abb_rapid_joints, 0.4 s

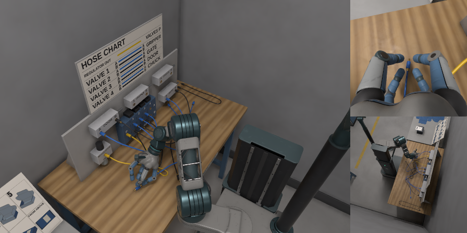R joints 74 62 31 117 -47 44 43, 57 -473 69, 59 -15 -79, -72 -54 -43, 38, tips 0 -28 158, 28 0 157, 0 28 158, -28 0 158. Torso joints 581. Base. Camera 557 41 1146, -62 -39 -69, -54 84 1
MoveAbsJ [73.8,62.2,30.9,116.8,-46.5,43.8,43.5], vmax, fine, tool0;
g_MoveTo 37.8;
Set_thumb [0.0,-28.5,157.7];
Set_index [28.3,0.0,157.3];
Set_middle [0.0,28.3,157.9];
Set_ring [-28.2,0.0,157.7];
Set_torso [580.8];
Set_base [0.0,0.0,0.0];

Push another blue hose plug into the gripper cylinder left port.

MoveAbsJ [71.9,65.9,34.2,121.5,-42.4,34.6,41.2], vmax, fine, tool0;
Set_thumb [0.0,-28.0,157.4];
Set_index [28.6,0.0,157.4];
Set_middle [0.0,28.2,158.0];
Set_ring [-28.0,0.0,157.7];
Set_base [-0.2,0.0,0.0];
